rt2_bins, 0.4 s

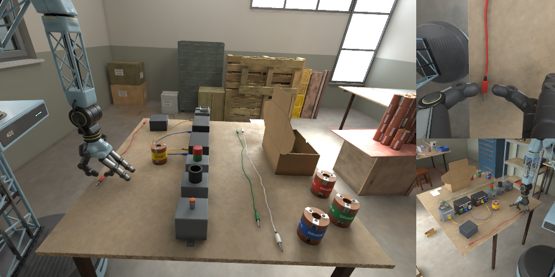R 435 -66 803, 0 -1 -100, 97 -24 0, 24, tips 0 -25 158, 30 123 159, 0 22 160, -30 124 157. Base. Camera 697 -836 1360, 23 86 -46, 97 -24 4

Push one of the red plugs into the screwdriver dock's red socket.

0 127 128 113 128 128 126 231 128 132 128 128 128 128 128 124 128 128 128 128 128 128 128
